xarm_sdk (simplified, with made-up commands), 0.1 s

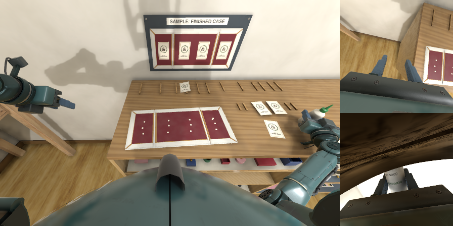R 487 -643 54, 90 -42 -9, 42 90 6, 40. L 422 375 175, 51 1 -86, 1 -100 -1, 50. Base. Head 0 48. Camera 108 0 485, 67 0 -74, 0 -100 0
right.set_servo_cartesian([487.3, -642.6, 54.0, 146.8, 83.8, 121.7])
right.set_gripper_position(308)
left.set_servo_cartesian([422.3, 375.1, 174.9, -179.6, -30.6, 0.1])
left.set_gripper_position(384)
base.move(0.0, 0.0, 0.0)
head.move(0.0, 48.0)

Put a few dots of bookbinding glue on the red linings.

right.set_servo_cartesian([487.3, -641.6, 53.0, 146.7, 83.7, 121.7])
right.set_gripper_position(501)
left.set_servo_cartesian([422.4, 374.9, 174.9, -179.6, -30.6, 0.1])
base.move(0.0, 0.2, 0.0)
head.move(-0.1, 47.9)
